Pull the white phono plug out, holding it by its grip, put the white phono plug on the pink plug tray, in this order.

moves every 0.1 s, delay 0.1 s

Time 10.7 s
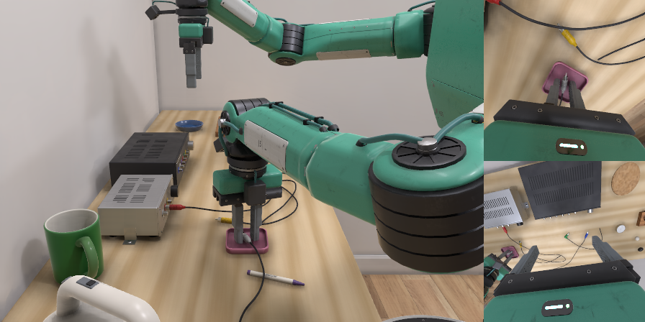C520 R472545500500600500500500600110e533527561 L502601420500600499594500535020e542541337

L501488500
L501480499
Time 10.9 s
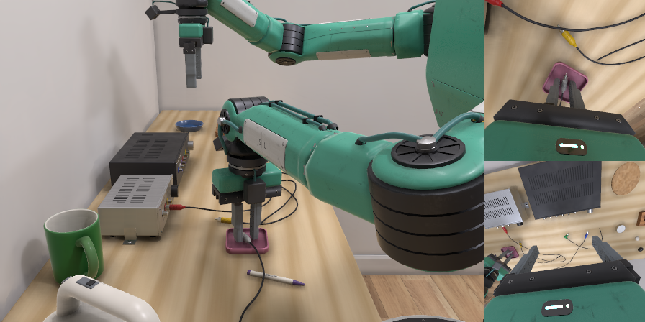C520 R472545501500600500500500600110e533527561 L502599420500600500594500535020e542540337

L501473500500500500515
L501467500
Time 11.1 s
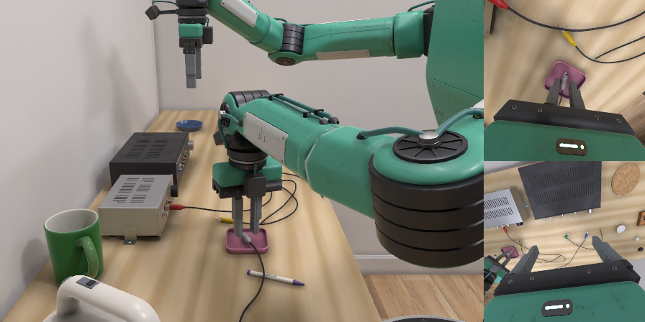C520 R472545500500600500500500600110e533527561 L502595420500600500594500535020e542538336

L501466500500500500530
L501467500e496483500
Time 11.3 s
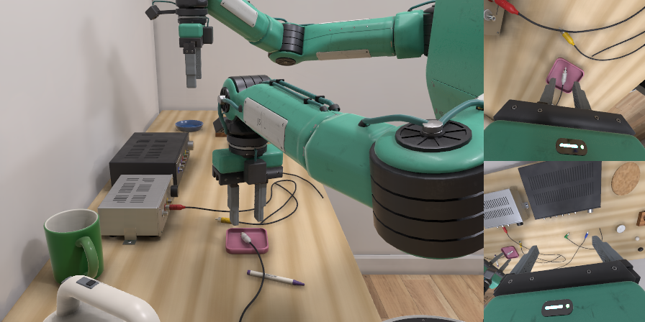C520 R472545500500600500500500600110e533527561 L502588420500600500594500535044e541535336

L501473500500500500515
L501479500
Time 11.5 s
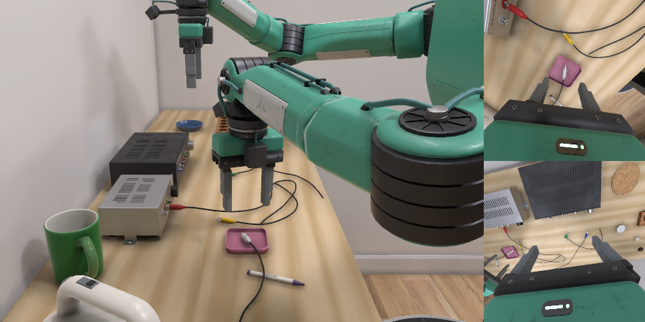C520 R472545500500600500500500600110e533527561 L502582420500600500594500535069e541531336

L502488500
L501494501
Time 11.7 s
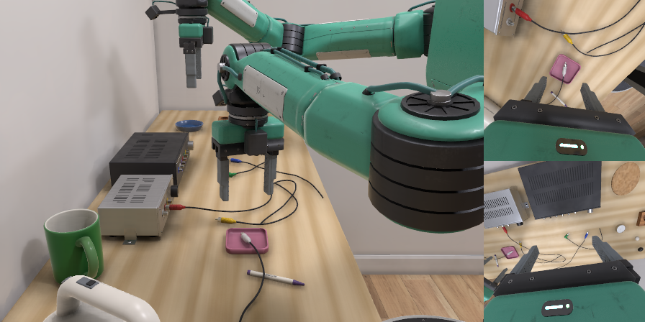C520 R472545501500600500500500600110e533527561 L502578420500600500594500535070e540530336

hold
hold
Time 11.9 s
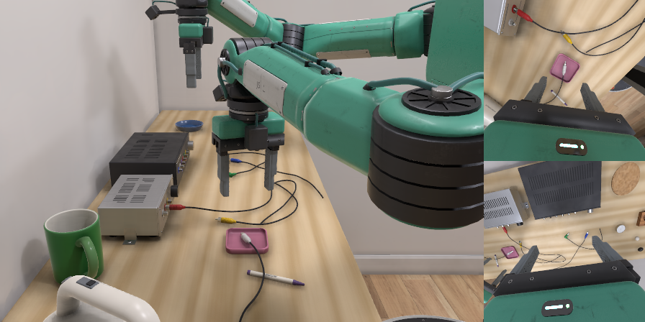C520 R472544500500600500500500600110e533527561 L502577420500600500594500535070e540530336

hold
hold
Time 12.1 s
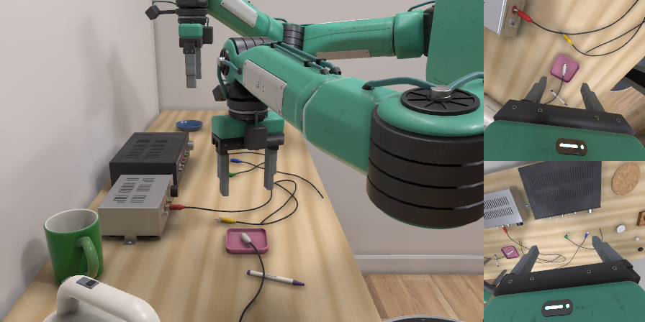C520 R472545501500600500500500600110e533527561 L502577420500600500594500535070e540530336

hold
hold
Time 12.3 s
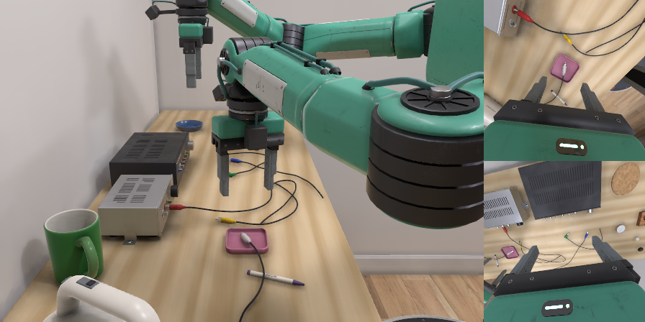C520 R472544500500600500500500600110e533527561 L502577420500600500594500535070e540530336

hold
hold
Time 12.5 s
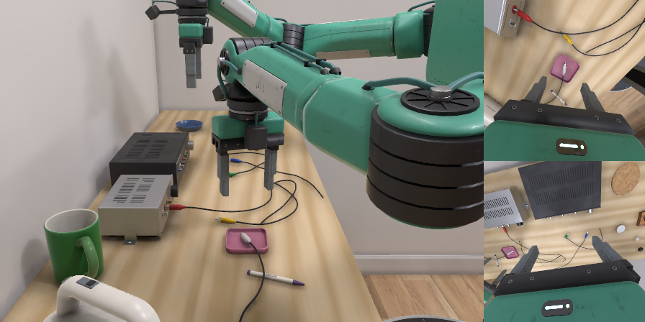C520 R472544500500600500500500600110e533527561 L502577420500600500594500535070e540530336

hold
hold
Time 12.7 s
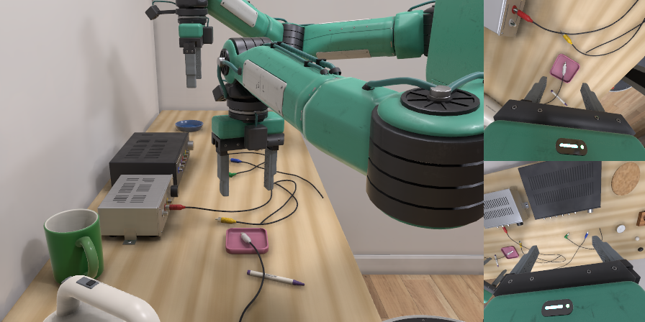C520 R472545500500600500500500600110e533527561 L502577420500600500594500535070e540530336

done
